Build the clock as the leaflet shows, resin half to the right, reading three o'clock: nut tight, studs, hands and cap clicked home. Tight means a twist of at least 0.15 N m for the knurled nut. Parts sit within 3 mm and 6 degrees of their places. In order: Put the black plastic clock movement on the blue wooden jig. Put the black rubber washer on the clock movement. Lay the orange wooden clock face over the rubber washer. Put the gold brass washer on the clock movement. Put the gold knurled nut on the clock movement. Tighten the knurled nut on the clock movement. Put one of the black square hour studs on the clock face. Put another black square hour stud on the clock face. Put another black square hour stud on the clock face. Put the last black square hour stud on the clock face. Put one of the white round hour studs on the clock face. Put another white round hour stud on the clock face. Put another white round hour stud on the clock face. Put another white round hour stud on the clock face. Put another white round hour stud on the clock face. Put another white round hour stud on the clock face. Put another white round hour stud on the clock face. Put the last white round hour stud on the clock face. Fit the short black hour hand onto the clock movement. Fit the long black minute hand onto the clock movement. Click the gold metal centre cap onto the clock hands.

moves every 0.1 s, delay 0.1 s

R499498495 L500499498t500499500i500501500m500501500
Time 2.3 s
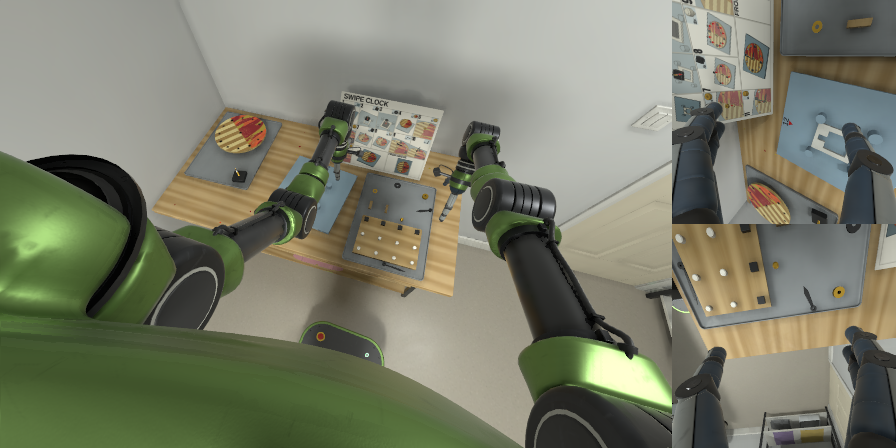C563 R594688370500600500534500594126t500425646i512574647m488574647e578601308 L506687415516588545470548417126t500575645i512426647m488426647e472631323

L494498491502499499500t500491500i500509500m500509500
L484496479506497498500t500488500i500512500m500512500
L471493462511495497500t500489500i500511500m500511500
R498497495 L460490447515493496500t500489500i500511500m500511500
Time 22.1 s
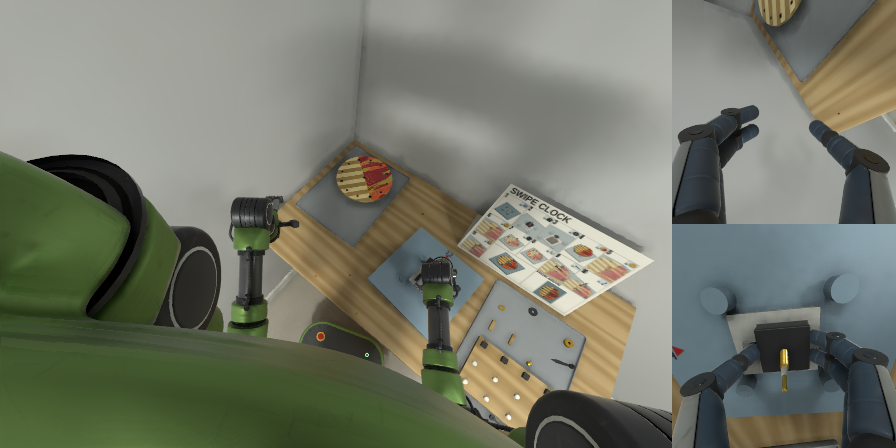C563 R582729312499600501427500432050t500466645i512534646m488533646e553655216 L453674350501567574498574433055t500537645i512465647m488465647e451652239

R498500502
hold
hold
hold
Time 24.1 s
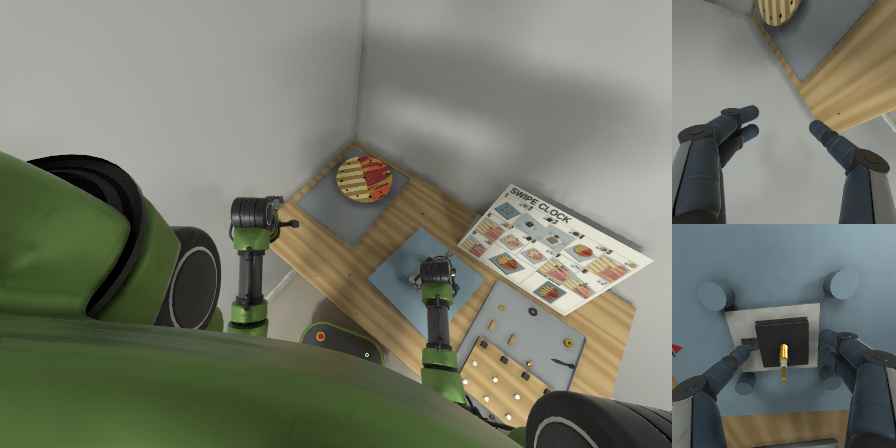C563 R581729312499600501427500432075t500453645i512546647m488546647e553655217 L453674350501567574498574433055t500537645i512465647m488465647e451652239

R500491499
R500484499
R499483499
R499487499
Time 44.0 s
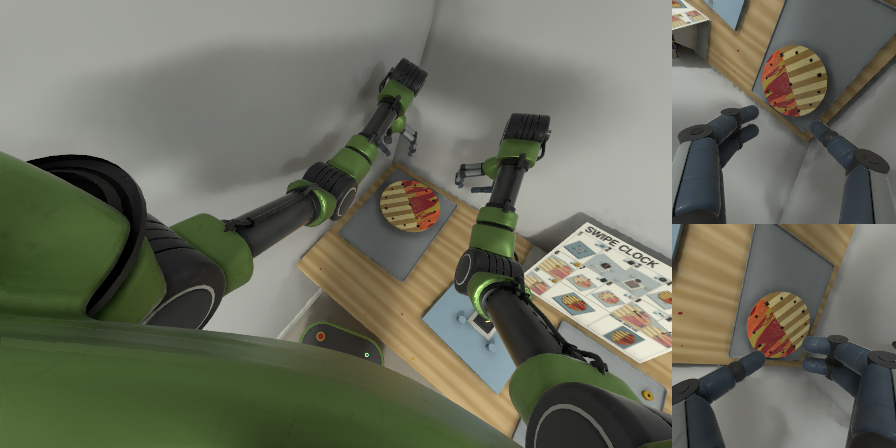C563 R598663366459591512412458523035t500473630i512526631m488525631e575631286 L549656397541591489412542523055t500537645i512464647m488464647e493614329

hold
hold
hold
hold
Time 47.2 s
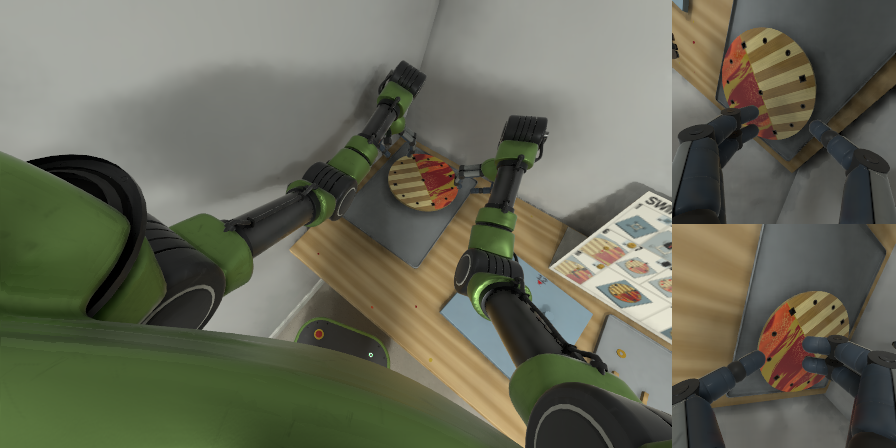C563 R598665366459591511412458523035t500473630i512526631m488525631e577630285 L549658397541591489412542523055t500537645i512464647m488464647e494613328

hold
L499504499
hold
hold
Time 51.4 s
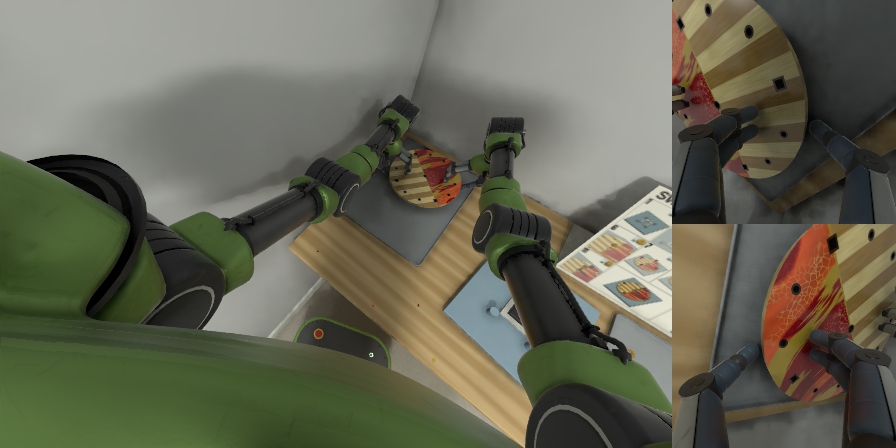C563 R602681384459591511412458523055t500463645i512536646m488536647e581611301 L553682397541591489412542523055t500537645i512464647m488464647e496612328

hold
hold
R498499498
hold
hold
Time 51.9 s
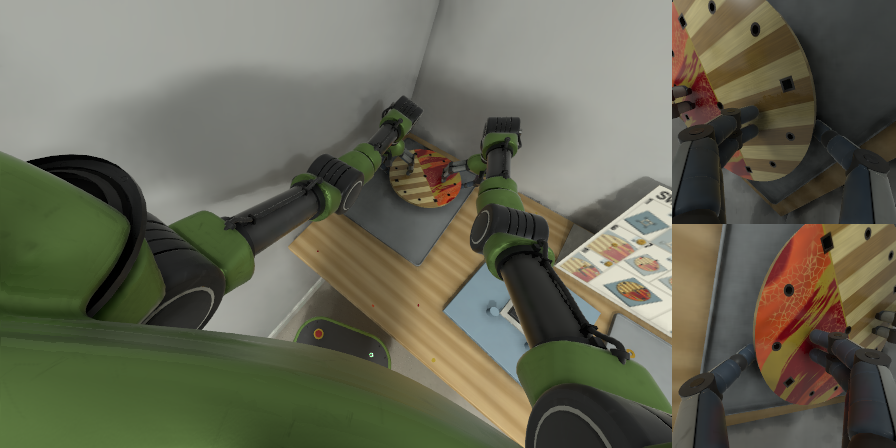C563 R601682385459591511412458523055t500463645i512536646m488536647e580612301 L554682397541591489412542523055t500537645i512464647m488464647e497610329

hold
hold
R499498498
hold
R499498497
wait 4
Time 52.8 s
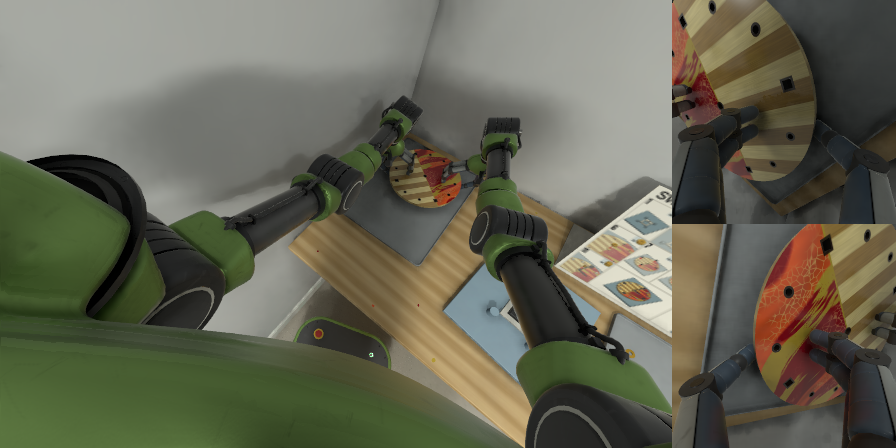C563 R601682384459591511412458523055t500463645i512536646m488536647e580612300 L554682397541591489412542523055t500537645i512465647m488465647e497610329

Rt500501500i500499500m500499500 Lt500499500i500501500m500501500
Rt500507499i500495499m500495499 Lt500493499i500505499m500505499
Rt500503500i500497500m500497500 Lt500497500i500504500m500504500
Rt500505500i500496500m500496500 Lt500495499i500504499m500504499
Rt500512498i500492499m500491499 Lt500488498i500509499m500509499
Rt500516496i500489498m500488498 Lt500481495i500514497m500514497
Rt500514496i500491498m500490498 Lt500482496i500512498m500512498
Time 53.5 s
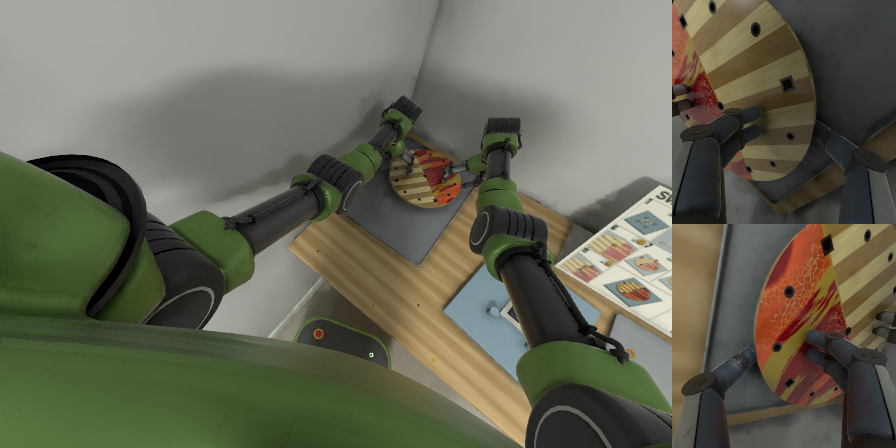C563 R601682384459591511412458523048t500467645i512532646m488532646e580612300 L554682397541590489413543523049t500534645i512468646m488468646e497610329

Rt500513497i500492499 L499499497501500501500i500512498m500512498
R498497499t500509498i500495500m500494499 L499497497t500486497i500509499m500509499
R498493499t500507499i500497500m500496500 L499493497t500490498i500506499m500506499
R498486499t500505499i500498500m500497500 L500487497t500493499i500503500m500503500
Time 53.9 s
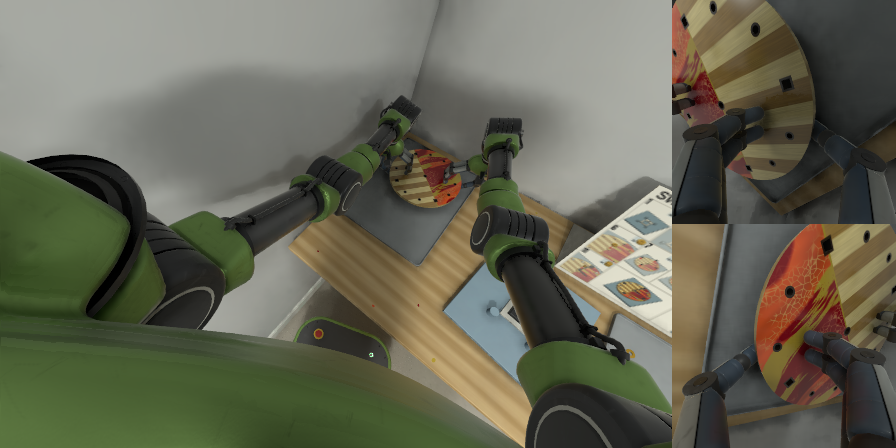C563 R601682384458590511413457523045t500468645i512529646m488530646e581612300 L554682397542590489413544523045t500533645i512471646m488471646e497611328

R498477499t500504499i500500501m500499500 L500478498t500495499i500501500m500501500
R499472496t500504499 L502472495t500496499
R503470492t500503500i500501501m500500501 L505471492t500497500i500499501m500499501
R507475486500501499500m500501501 L509476486t500497500
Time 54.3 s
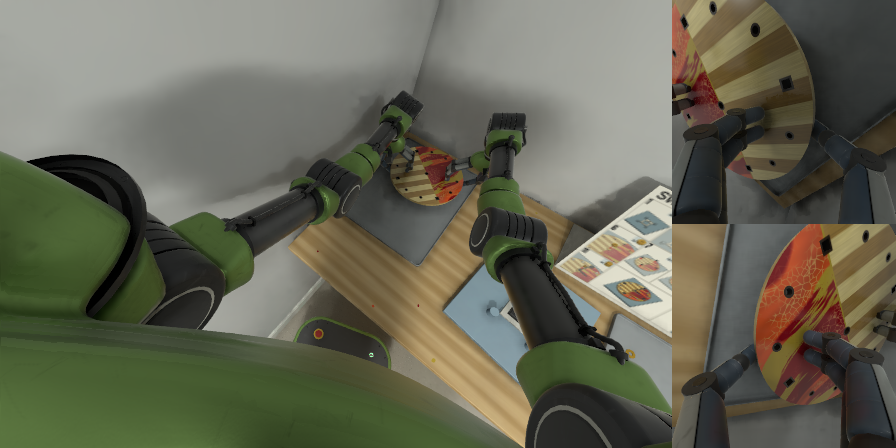C563 R601677384458590511413457523046t500466645i512529646m488529646e580613299 L554677397542590489413543523045t500534645i512471646m488471646e496612327

R511483482t500503500i500502500 L514483482500501501500
R514490479m500501500 L517490480m500499500
R515494477499501500500t500503500 L518493479500501501500t500497499i500499500
R516495477i500501500 L518495478
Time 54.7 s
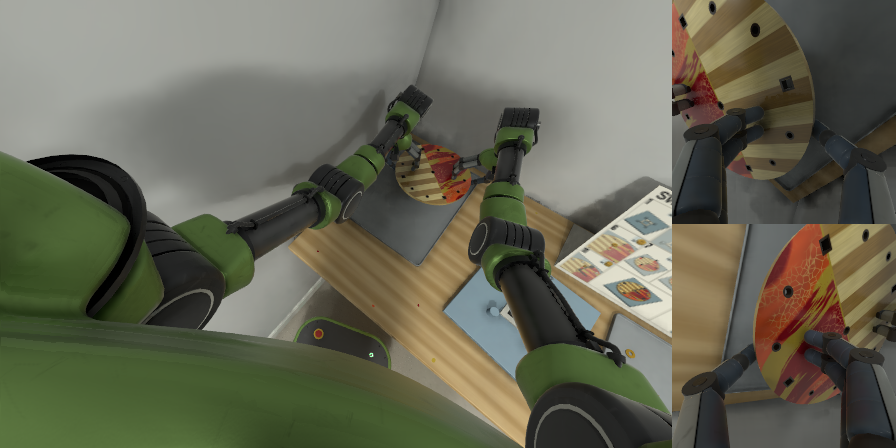C563 R604671380459591512413458524048t500465646i512530646m488530647e581618296 L558671393541591489413542524047t500535646i512470646m488470646e498614325

R516496476t500502499m500501500 L518496478500502500500
R516496477500501500500t500503499 L518496478t500495499i500501500m500501500
R516496476t500504499m500501500 L518496478t500492499i500503500m500503500
R517496477500501500500 L518496478500501500500t500491499i500504500m500504500
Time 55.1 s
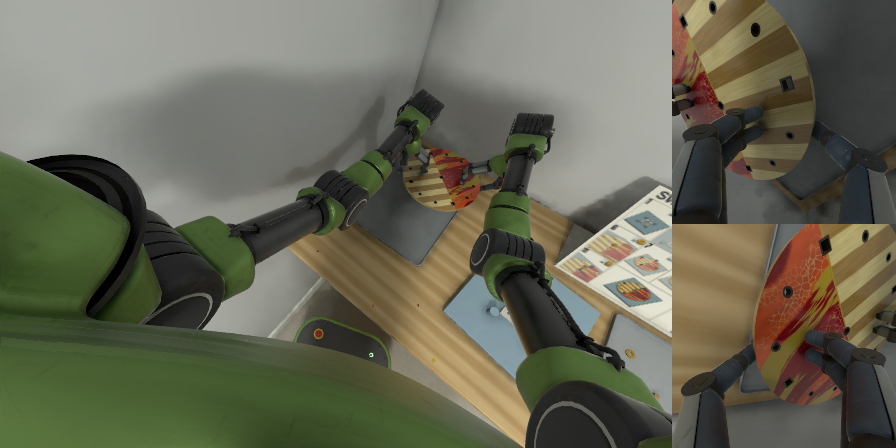C563 R610670373459591511413457525049t500465646i512531646m488531647e583622292 L563670387541591489413542525048t500535645i512470646m488470646e500615322

R516496476500501500500t500505499 L518496478t500492499
R516496477 L518496478500501501500t500493499i500503499m500503499
R516496477500501500500t500506499 L517497478500501501500t500495499i500502499m500501499
R516496477 L518497478t500496500i500501500
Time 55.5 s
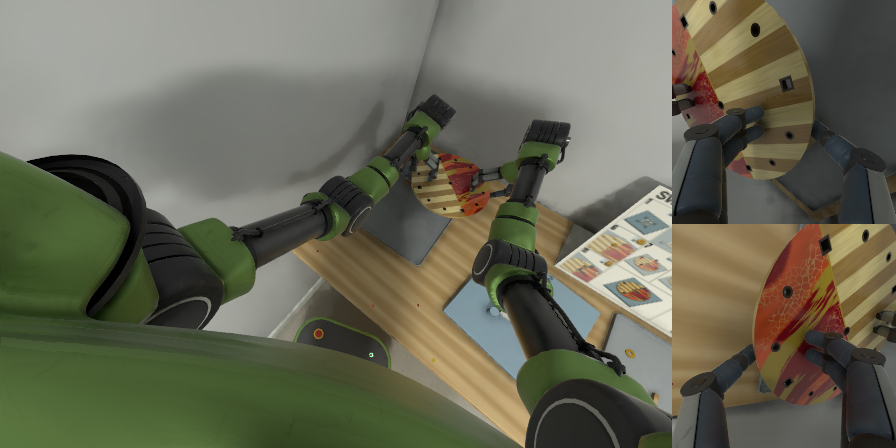C563 R615669366459590512413457526049t500465645i512531646m488531647e585626287 L569669381541590488413543525046t500534645i512470646m488470646e502616319

R516495477500502500500t500507500 L518496479500502500500t500497499i500500501m500499500
R516496476 L518496479t500496499i500501500m500500501
R516495477 L518496479t500495499m500501501
R515496477t500506499 L517496479501501500500t500494499i500501500m500502500
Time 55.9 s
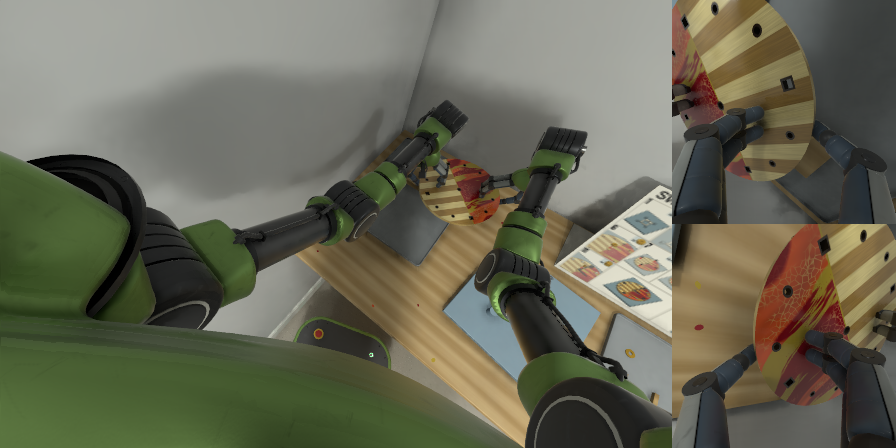C563 R621669360459590513414457527048t500466646i512531646m488531647e586629283 L575669374540591487413542527048t500535645i512471646m488470646e505617316

R515496477499501500500t500506499 L518496478t500493499i500502500
R515496477 L518496478501501501500
R516496477500501500500 L518496478500502501500i500501500
R515496477500501499500t500506499 L518496479
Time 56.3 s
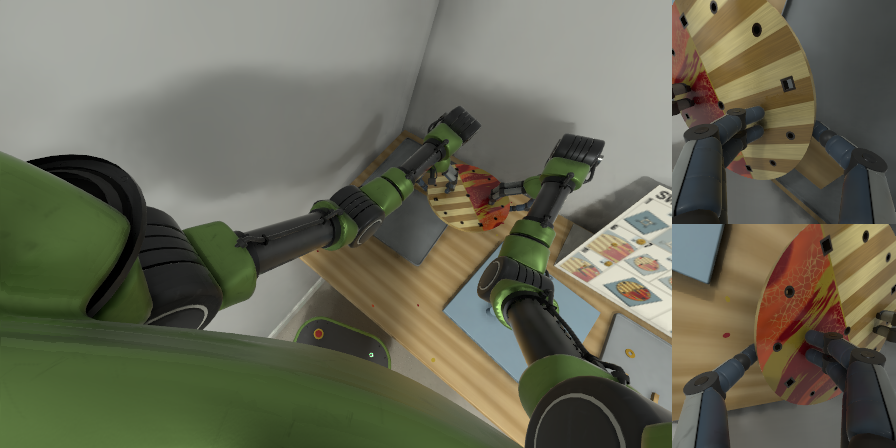C563 R626668353459590513414457528047t500467646i512531646m488531647e588631279 L580668368541591487414542528047t500535645i512471646m488470646e508617313

R515496477 L518496479
R515496477500501499500 L518496478
R515495477500501500500 L517496478501501500500
R515496477 L518496478
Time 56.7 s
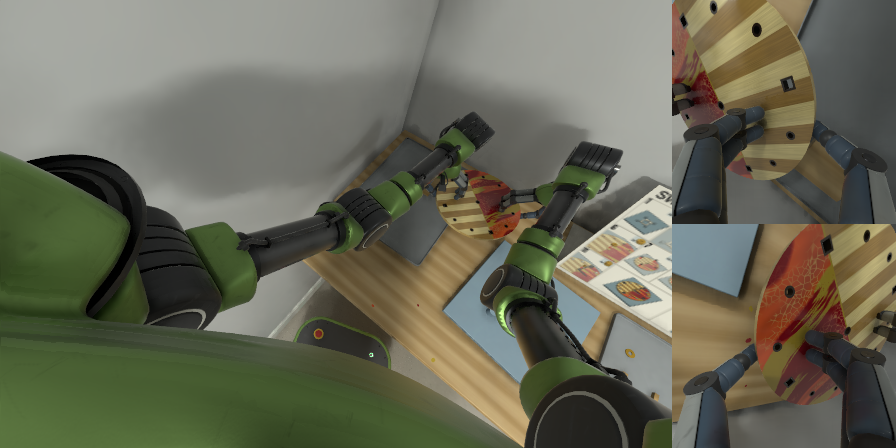C563 R632667346460591514414458529047t500467646i512531646m488531647e590633276 L586667362540591486414542529047t500535645i512471646m488470646e511616311

R515496477500501500500 L518496479500502500500
R514496479t500506498 L516496480
R512496482500501500500 L514497483
R508497487 L510497487
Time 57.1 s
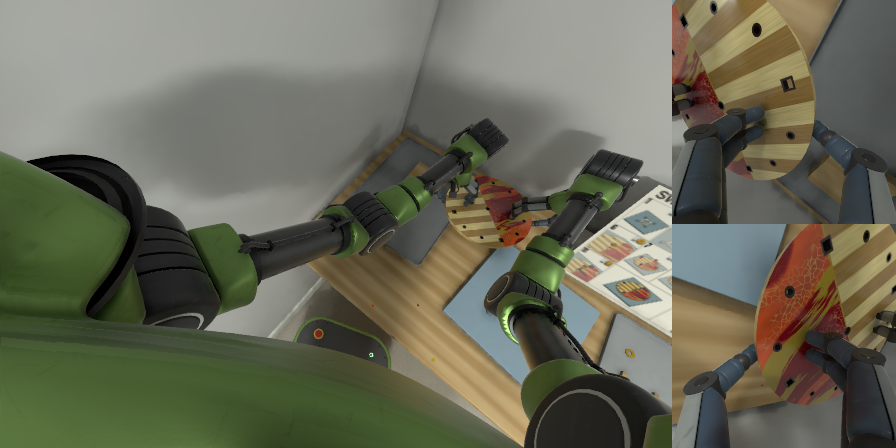C563 R637666339460590514415457530047t500467646i512531646m488531647e592634272 L592667356540591486415542530047t500535645i512471646m488471646e513615308

Rt500506499
hold
hold
R498498499
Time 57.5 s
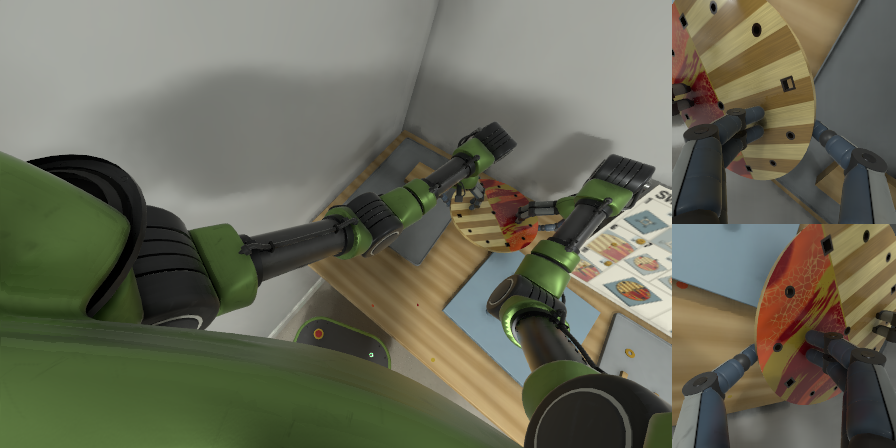C563 R640666336460590515415457531047t500467645i512531646m488532647e593634271 L594666353540590485415543530047t500535645i512471646m488470646e515614307

hold
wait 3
R497495500i500500501 L499496499
R497491500t500506500e500492502 L499491499e503489501
R497484500e500485502 L499484499e503482501
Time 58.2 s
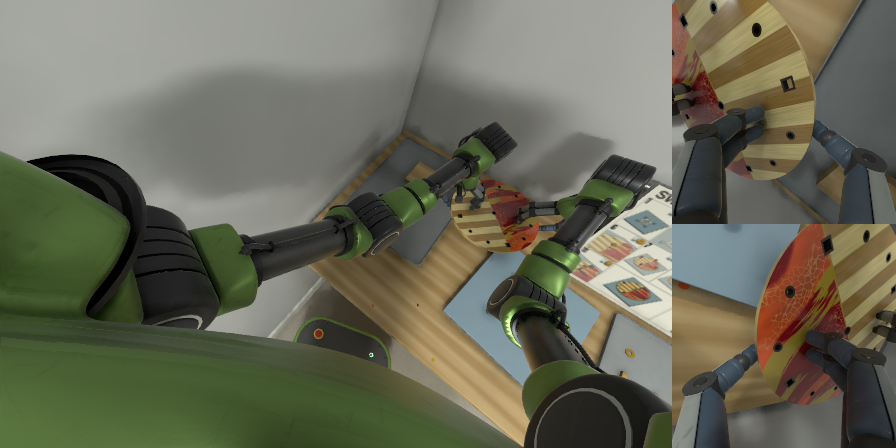C563 R640666336460590515415457531047t500468645i512532646m488532647e593634271 L594666353540590485415543530047t500535645i512471646m488470646e515614307

R497477500e500477502 L499477499e503474501
R497470500e501472502 L499470498e503469501
R497465500e501469503 L499465498e503466501
R497464500t500506499e501468503 L499464499e503465501
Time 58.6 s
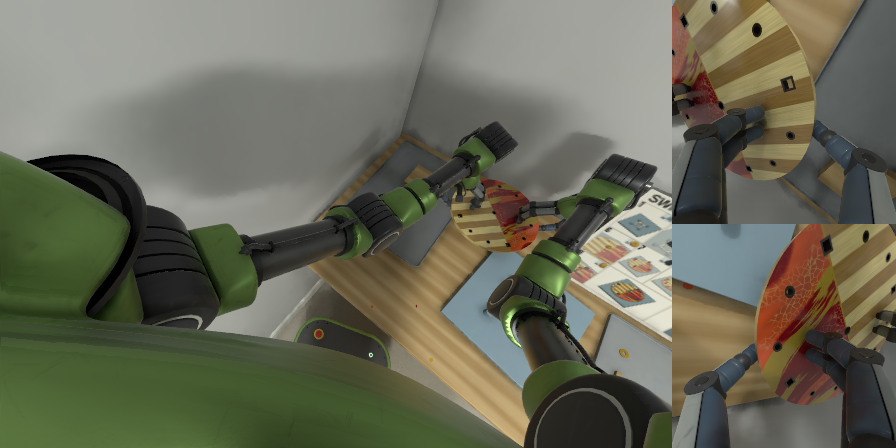C563 R640666336460590515415457531047t500467646i512532647m488532647e593634271 L594666353540590485415543530047t500535645i512471646m488470646e515614307

R497465500i500500499e501468503 L499466499e503465502
R497466500e501468503 L499466499e503465502
R497468500e501469502 L499468499e503465501
R497468500t500506498e501469502 L499468499e503465501
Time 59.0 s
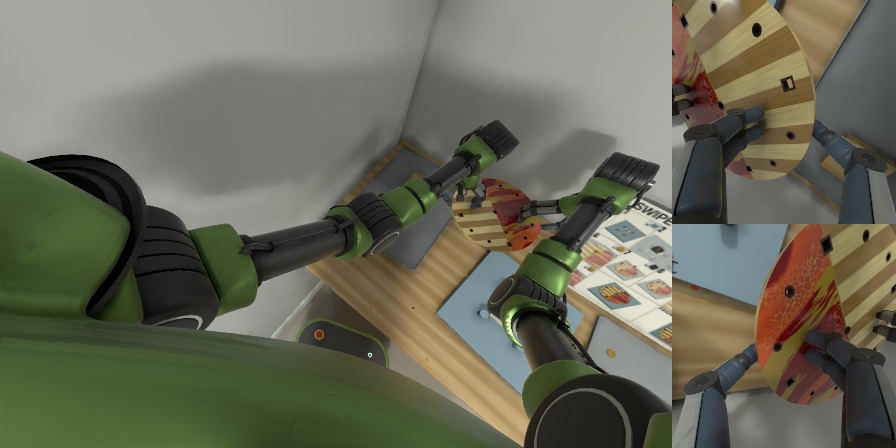C563 R640664336460590515415457531047t500467646i512531647m488532647e593634271 L594665353540590486415543530047t500535645i512471646m488471646e515614307

R497468499e501469502 L499469499e503465501
R497468499e501469502 L499468499e503465501
R497469499e501469502 L499469499e503465501
R497469500e501469502 L499469499e503465501
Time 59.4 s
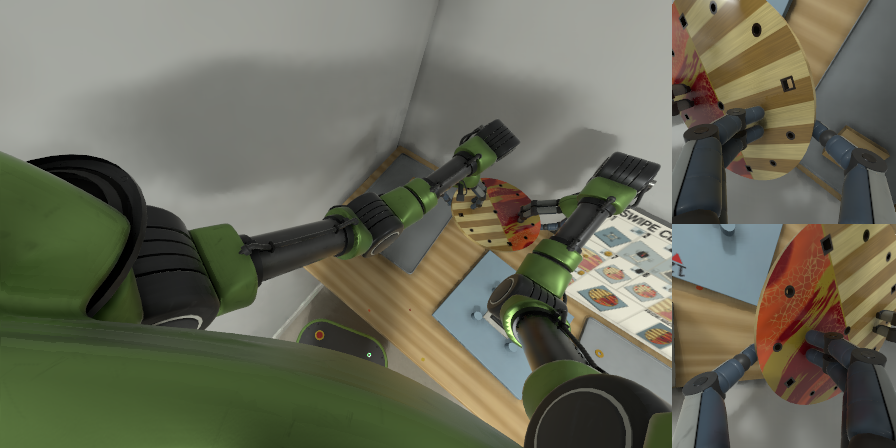C563 R640664336460590515415457531047t500467645i512532646m488532646e593634271 L594664353540590485415543530047t500535646i512471646m488471646e515614307

R497469500t500506499e501469502 L499469499e503465501
R497469500e501469502 L499469499e503465501
R497469500e501469502 L499469499e503465501
R497470500e500469502 L499470499e503465501
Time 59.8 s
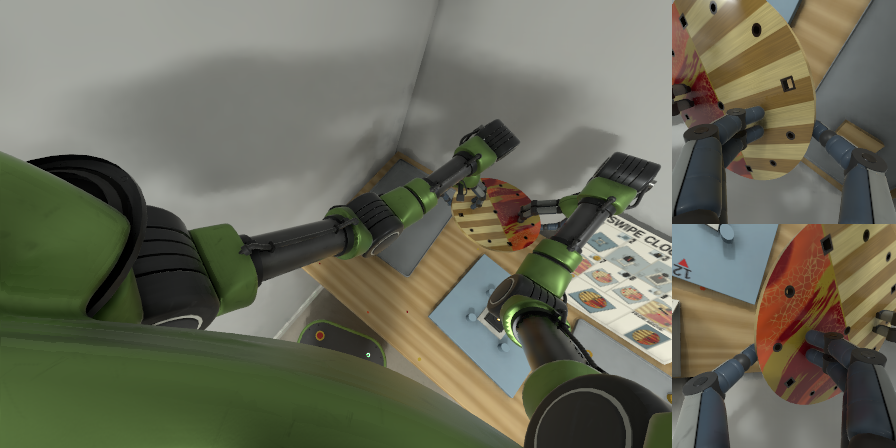C563 R640664336460590515415457531047t500468645i512532646m488532646e593634271 L594664353540590485415543530047t500535646i512471646m488471646e515614307

R497469499e501469502 L499469499e503465501
R497469499e500469502 L499469499e503465501
R497469499e501469502 L499469499e503465501
R497470500e500469502 L499470499e503465501
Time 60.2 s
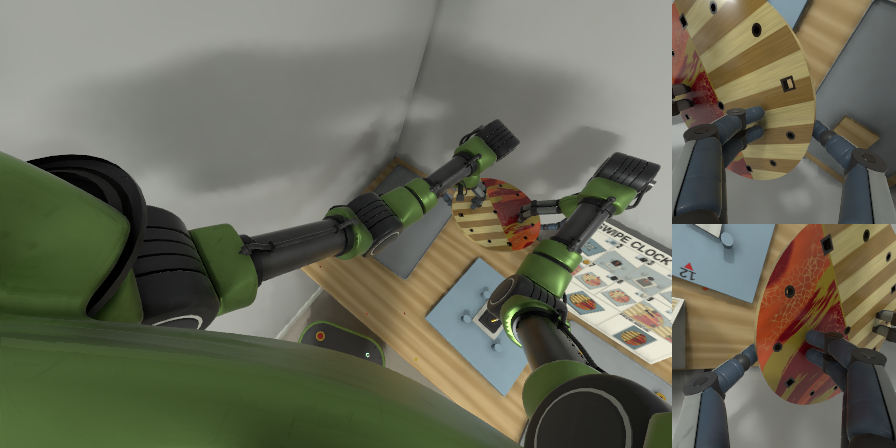C563 R640664336460590515415457531047t500468645i512532646m488532646e593634271 L594664353540590485415543530047t500535646i512471646m488471646e515614307

R497472500e500469502 L499472499e503466501
R497477500t500506500e500472501 L499477499e503468501
R497484500e500479501 L499484499e503475501
hold
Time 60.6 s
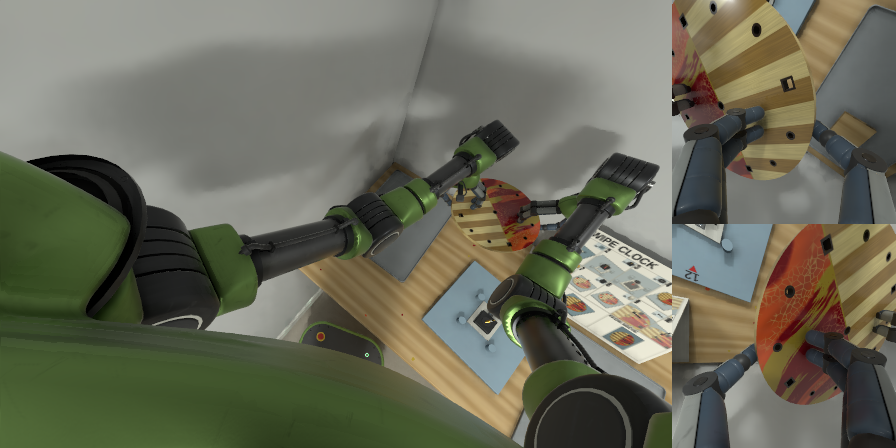C563 R640665336460590515415457531047t500467645i512532646m488532646e593634271 L594665353540590485415543530047t500535646i512471646m488471646e515614307

hold
hold
R497497500
hold
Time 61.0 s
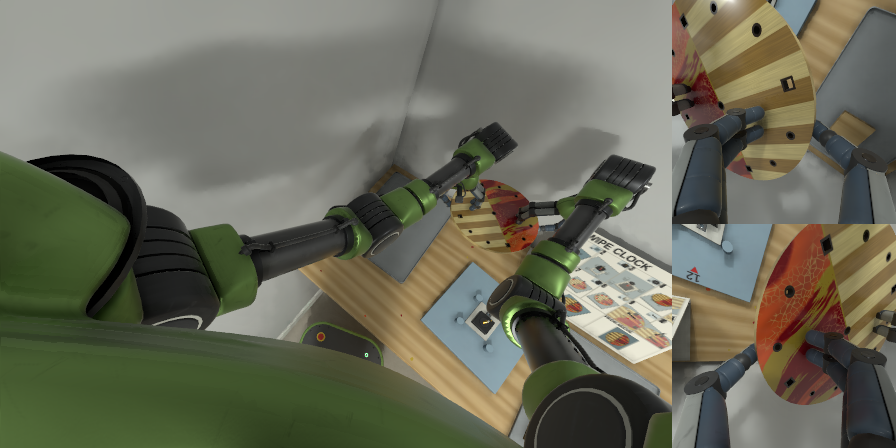C563 R640666336460590515415457531047t500467646i512532646m488532646e593634271 L594666353540590485415543530047t500535645i512471646m488471646e515614307

hold
B500498497
Rt500506498 B501492487
B502482470
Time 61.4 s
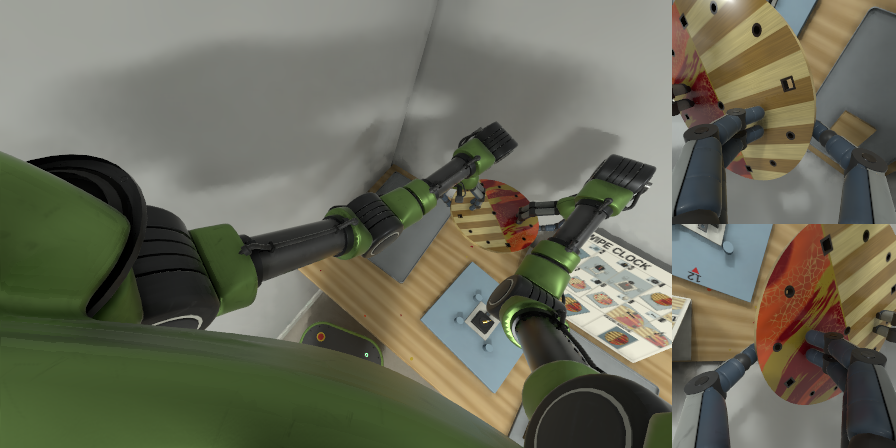C563 R640666336460590514415457531047t500467646i512532646m488532646e593634271 L595666353540590485415543530047t500535646i512471646m488471646e515614307

R501499498500500500500 L502498497501500501500 B503471453
B503463441
R506501496 B503458434
Rt500505499 B502457431
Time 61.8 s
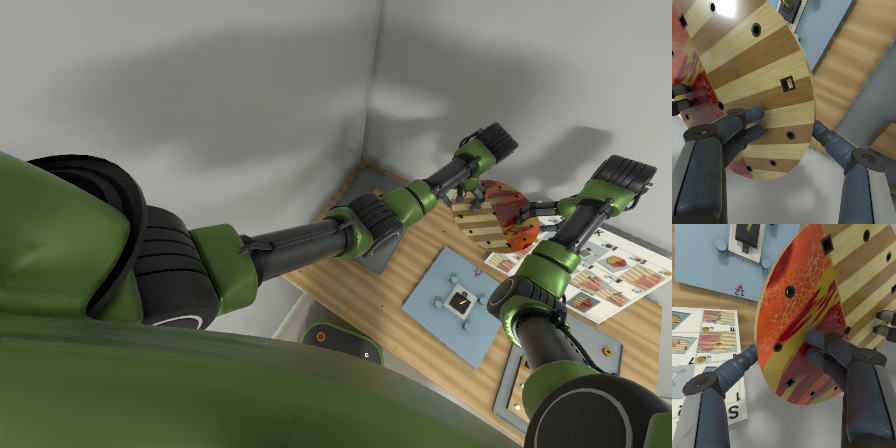C563 R641666335460591514415458531047t500468645i512532646m488532646e591634272 L595666352540590485415543530047t500535646i512471646m488471646e513614306

B502459435
B502466444
B502475458
B501486475
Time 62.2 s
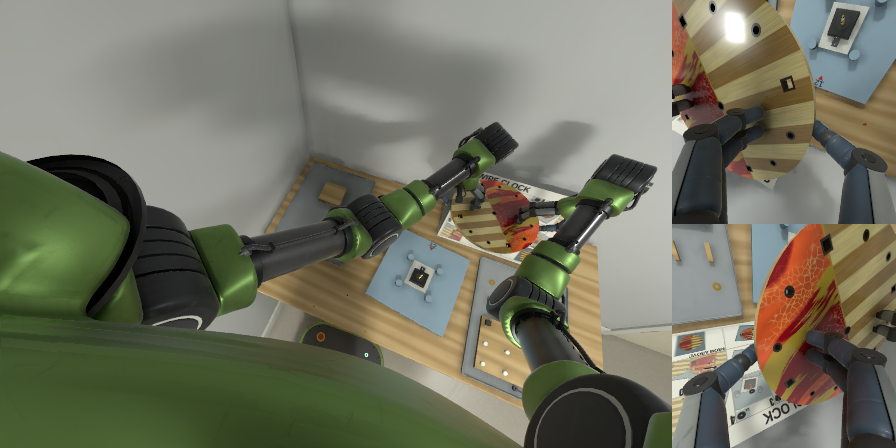C563 R638666336459590515415457531047t500467645i512532646m488532646e587634273 L593666353539591486414542530047t500535646i512471646m488471646e509615308

hold
hold
hold
hold
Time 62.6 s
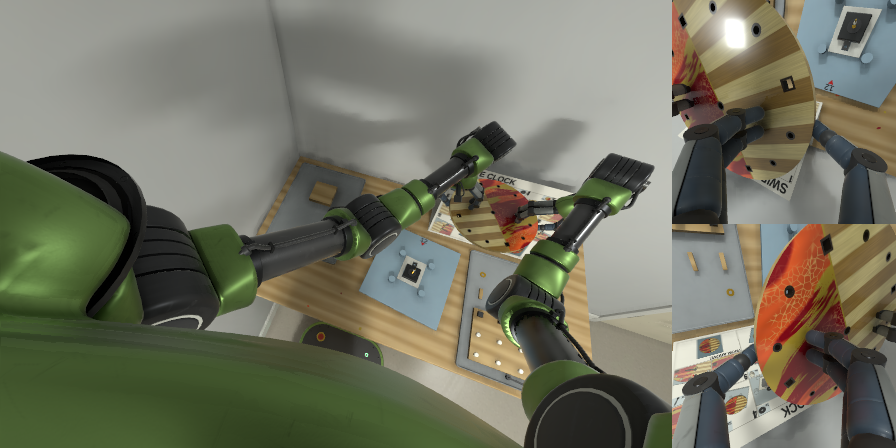C563 R639666336460590514415457531047t500467645i512532646m488532646e592634271 L593666353540590486415543530047t500535646i512471646m488471646e514615307

Rt500505500
hold
hold
hold
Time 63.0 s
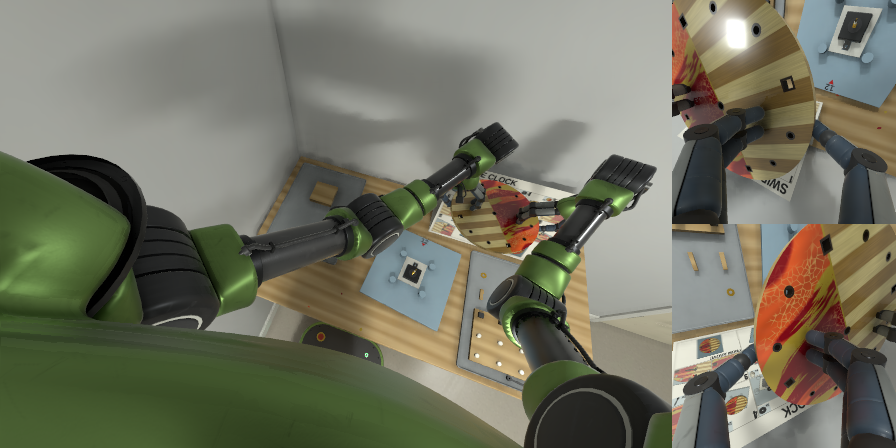C563 R640666336460590514415457531047t500467646i512532646m488532646e592634271 L594666353540591486415542530047t500535646i512471646m488471646e514614307

Rt500506499
hold
hold
hold
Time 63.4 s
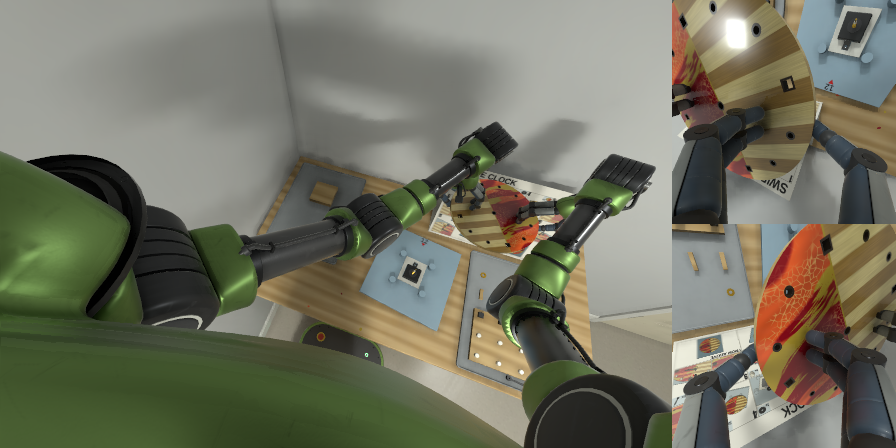C563 R640666336460591514415458531047t500467646i512532646m488532646e593634270 L594666353540591486415542530047t500535646i512471646m488471646e515614307

hold
R488508491500504500500 L492508496501504501500
R476518483500507500500 L482518494501508501500
R463529474500511500500 L472529492500511501500
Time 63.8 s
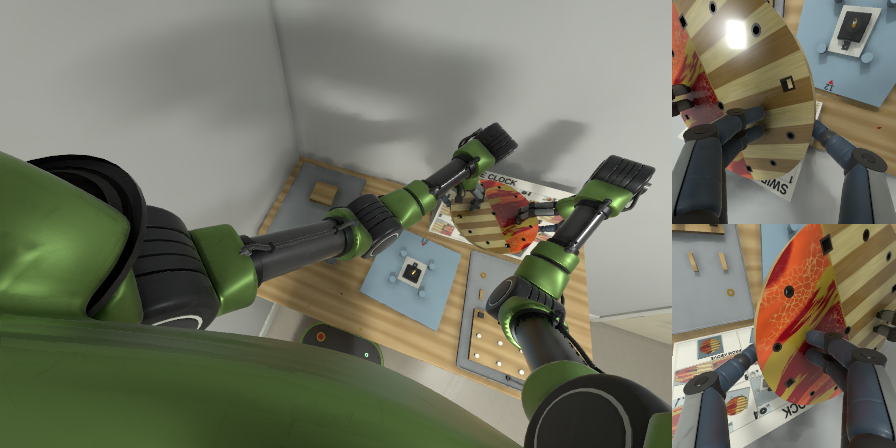C563 R638667335460590515415457532047t500467646i512532646m488532646e592635270 L593667352540591485415542532047t500535646i512471646m488471646e514614307

R455534469500513500500 L466534490500513500500
R451538466500514500500t500506498 L464538489500515500500
R450540465500515500500 L464539488501515501500
R450541465500515500500 L465540488501516501500
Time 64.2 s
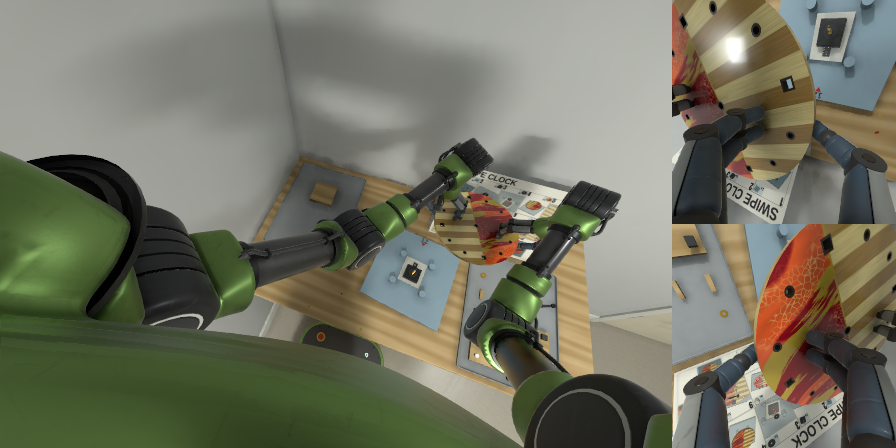C563 R627678326462590521421457543047t500467645i512532646m488532647e582644260 L584678350537591480420542543047t500535646i512471646m488471646e508624304

R450541465500515500500m500499501 L466540488501516501500
R449541465500515500500t500506499 L466541487501516501500
R448541466500515500500 L466541487501515501500
R447541466499515500500 L466540487501515500500
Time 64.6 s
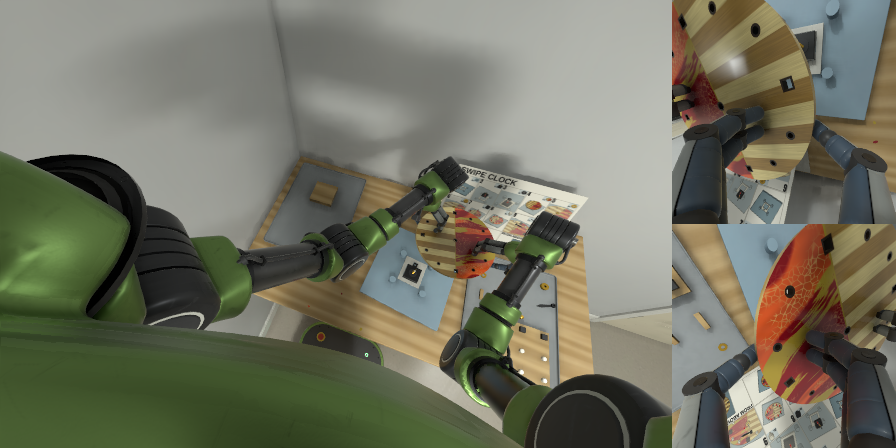C563 R612690316466590527429457555047t500467645i512532646m488532647e569652246 L574690346533591474428542556047t500535646i512470646m488471646e499633300

R447541466499515500500m500499500 L467540486501515500500
R447541467499515500500 L468540486501516500500
R448541467499515500500 L469540486501516501500t500494499
R452539471500514500500 L472538487501514501500
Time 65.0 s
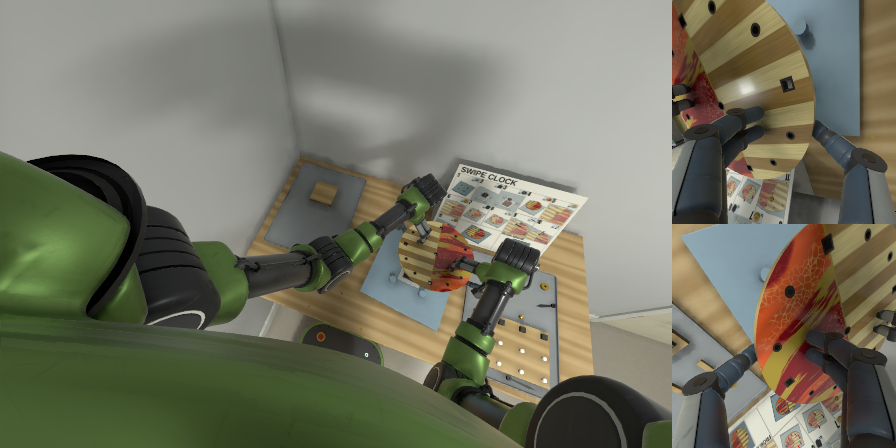C563 R597703307470590532439457566047t500467645i512532646m488532647e557655230 L565703342528591469438542566047t500535646i512471646m488471646e492639295

R458536475500512500500 L475535488501512501500
R471531483500508500500 L483531492
R483525490 L490526495
R492517495 L495518497
